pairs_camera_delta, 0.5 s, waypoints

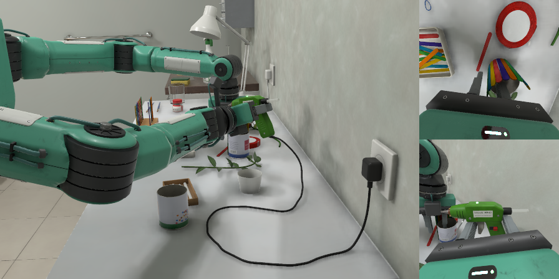R 126 -76 1069, 69 -21 69, 66 -18 -72, 55. L 59 -11 1260, 4 95 31, 97 4 -22, 30. Base. Camera 438, -4 -95 -30

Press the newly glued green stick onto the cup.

R: position x=+0 y=-1 z=+0 | L: position x=+0 y=+5 z=+2 rotation rx=-0.1 ry=-0.1 rz=-0.2 | base forward=+0 left=+0 turn_left=+0.0
